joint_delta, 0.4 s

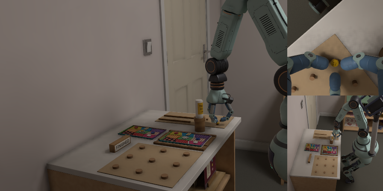R joints 23 10 139 12 22 -48, 259 -122 820, 0 0 -100, 97 25 0, 21, tips 0 -20 132, 16 9 131, -15 9 131. Torso joints 194. Base. Camera 51 1199 1253, 38 -90 -22, -93 -37 -7

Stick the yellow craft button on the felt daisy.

R500513501508486492504t500499501i502501501m498501501 B500500500
